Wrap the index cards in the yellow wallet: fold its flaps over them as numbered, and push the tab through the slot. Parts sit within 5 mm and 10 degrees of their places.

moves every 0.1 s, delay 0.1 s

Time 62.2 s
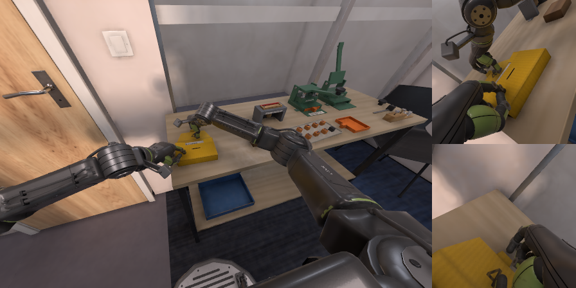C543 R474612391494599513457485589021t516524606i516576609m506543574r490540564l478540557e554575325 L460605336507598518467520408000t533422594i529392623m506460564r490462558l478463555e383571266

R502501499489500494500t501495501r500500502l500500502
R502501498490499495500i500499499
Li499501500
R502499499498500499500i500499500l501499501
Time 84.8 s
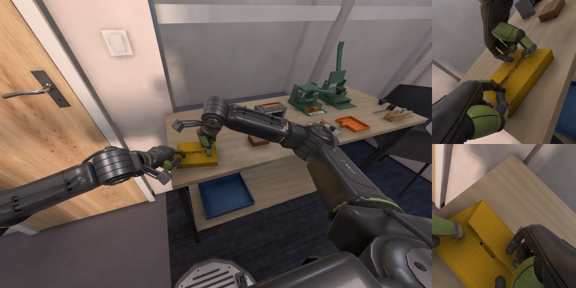C543 R491603350506599484468517593022t517521606i517573607m506543574r490540566l479539560e570570324 L461605330506598517467518407000t533422594i529391621m506460564r490462558l478463555e382570265

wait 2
L500501501i499503501
L500501502
Ri499500500 L499501503
L499501503i500502501
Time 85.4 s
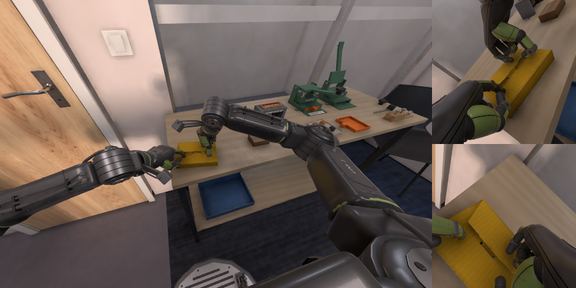C543 R491603350506599484468517593022t517521606i517573607m506543574r490540566l479539560e570570324 L461605331506598517467518407000t533422594i529392622m506460564r490462558l478463555e382570265

hold
L500501501i499501501
Li499501500
Ri500499501
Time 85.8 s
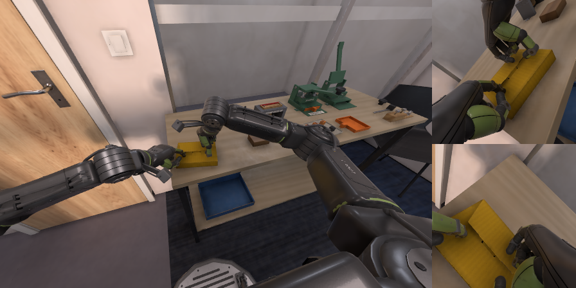C543 R491603350506599484468517593022t517521606i517573607m506543574r490540566l479539560e570570324 L461605332506598517467518407000t533422594i529391622m506460564r490462558l478463555e382570265

L500501500i499501500
Li499500500
R500500499
R500501499
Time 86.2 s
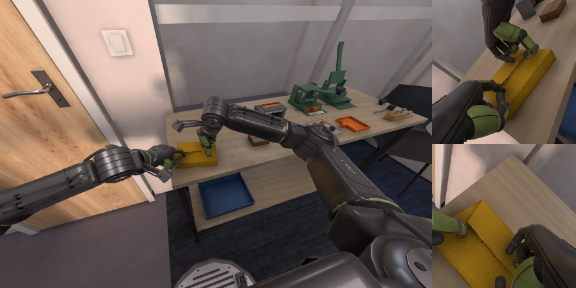C543 R491603350506599484468517593022t517521606i517572608m506543574r490540566l479539560e569570324 L461605332506598517467518407000t533422594i529391621m506460564r490462558l478463555e382570265

R500502499
R500503499
R500503499
R500504499i500501500
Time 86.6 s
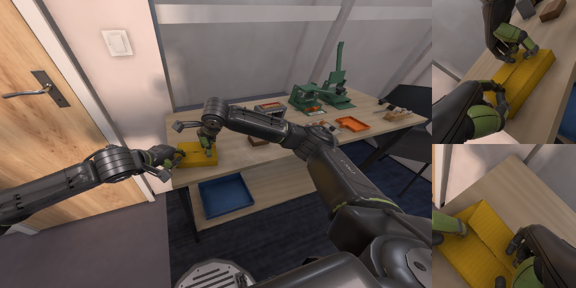C543 R491603350506599484468517593021t517521606i517571607m506543574r490540566l479539560e569570324 L461605332506598517467518407000t533422594i528391621m506460564r490462558l478463555e382570265

Ri499502500
Ri499502501 Li500500501
R500500499
R500497499i499503502
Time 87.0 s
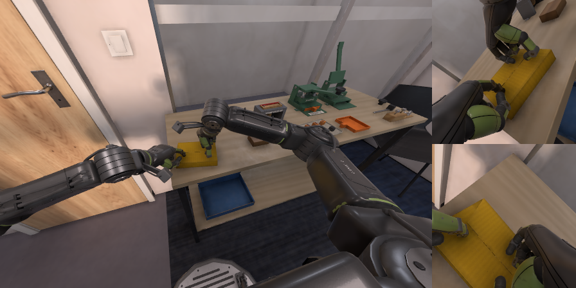C543 R491604350506599484468517593021t517521606i517571607m506543574r490540566l479539560e570571324 L461605332506598517467518407000t533422594i528390622m506460564r490462558l478463555e382570265

R500494499 Li500499500
R500492500
R501494500i500499499
R501497499 Li500501500
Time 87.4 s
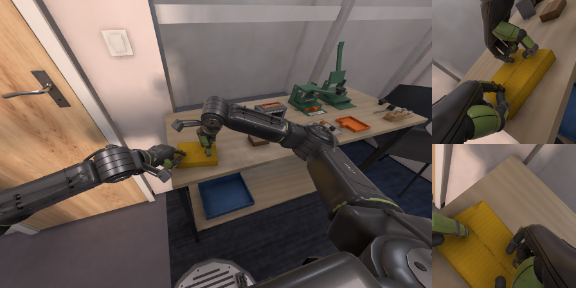C543 R491602350506599484468517593023t517521606i516574608m506543574r490540566l479539560e569570324 L461605332506598517467518407000t533422594i529388622m506460564r490462558l478463555e382570265

hold
hold
R504494490501499501500 L500493498500501501500i500500499
R507489480503498501500 L499487496500502500500i500501500e496489498
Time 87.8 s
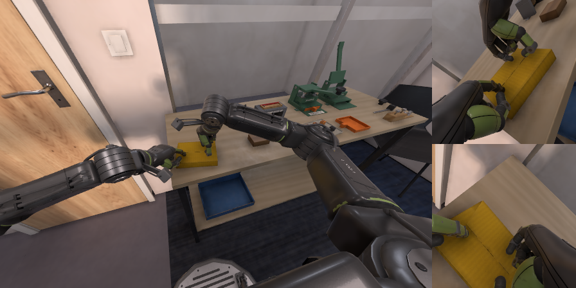C543 R491601348505599484467517593022t517521606i517573607m506543574r490540566l479539560e570569324 L461604331506598517467518407000t533422594i529389621m506460564r490462558l478463555e382570265

R509493471504497502500 L498488489501503500500i500502500
R510499465504497502500 L497493482502504499500
R511502462504496502500 L495498478503505499500i500501500
R510503462505495502500 L494502477503505499500
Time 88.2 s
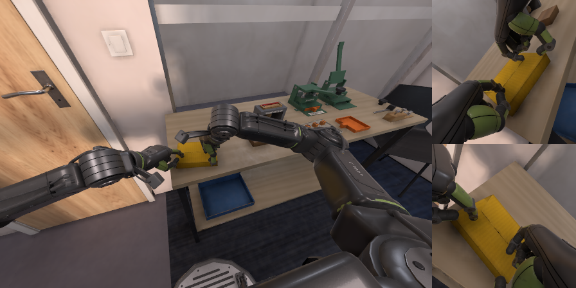C543 R495600334503600491462509592022t517521606i517573607m506543574r490540566l479539560e576571322 L459601325508598519461521410000t533422594i529391621m506460564r490462558l478463555e378568259

R510506464504496502500 L495506480503505499500
R509508470504496501500 L496509485502505499500
R505513483503497501500e507507495 L497512492501503499500
R501517496502498501500e507507495 L499514499501502499500
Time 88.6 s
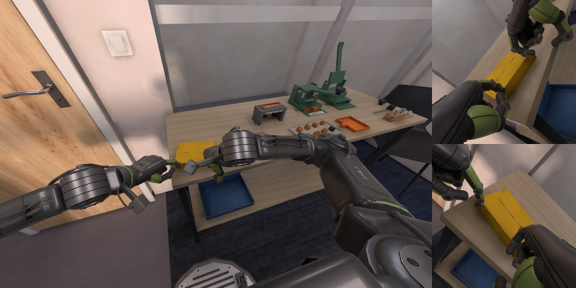C543 R498605323501600498456502590022t517521606i517573607m506543574r490540566l479539560e581574319 L457606319511597522456525414000t533422594i529391621m506460564r490462558l478463555e374570251

R501519501501499501500e507508494 L500514503501501499500
R501516502501499501500 L499513503
R500509501 L500507501
R500502500501500500500
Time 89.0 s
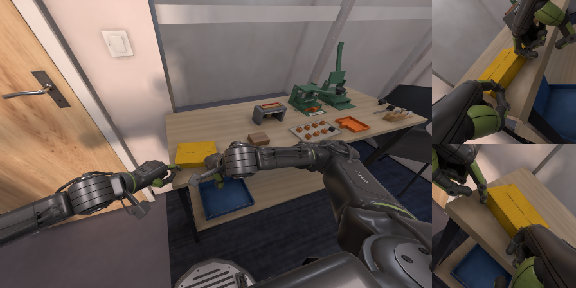C543 R498611323500600500455500589022t517521606i517573607m506543574r490540566l479539560e583578317 L457611320512597522455525414000t533422594i529391621m506460564r490462558l478463555e374573250

hold
hold
R500499505 L500499504
R500499510 L500499509
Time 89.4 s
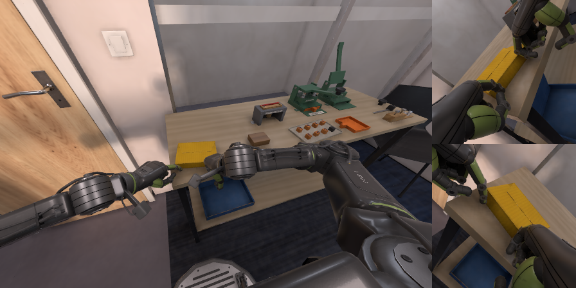C543 R498611324500600500455500589022t517521606i517573607m506543574r490540566l479539560e583578317 L457611321512597523456525414000t533422594i529391621m506460564r490462558l478463555e374573250

R501499512 L501499512
R502499513 L503499513
R504499517 L504499516
R505499521 L504499521
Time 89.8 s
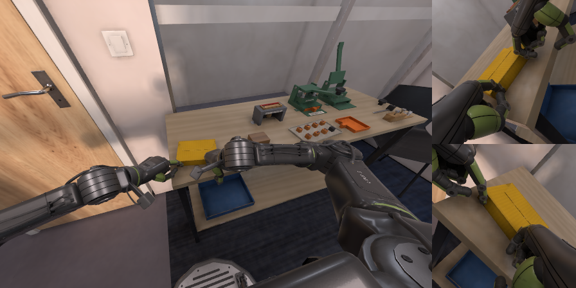C543 R499611331500600500455500589022t517521606i517573607m506543574r490540566l479539560e585577316 L458611327512597522455525414000t533422594i529391621m506460564r490462558l478463555e376574254

R505499525 L505499525i500500501
R505499529 L506499529i500501501
R506499532 L507498532i500499500e512496522
R507499534 L507498533
